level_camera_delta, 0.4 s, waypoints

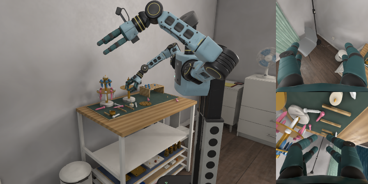R -79 434 1577, -60 72 -33, 71 31 -63, 21, tips 19 -19 131, 19 18 131, -19 19 131, -19 -19 131. L -122 39 774, -84 54 1, 1 0 100, 112, tips 19 66 131, 19 -66 131, -19 -66 131, -19 66 131. Base. Camera 606, 0 28 96, 100 0 0

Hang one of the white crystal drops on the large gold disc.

R463518460440557512501t500499500i500500500m500500500r500500500 L500500500500500500500 B500500500
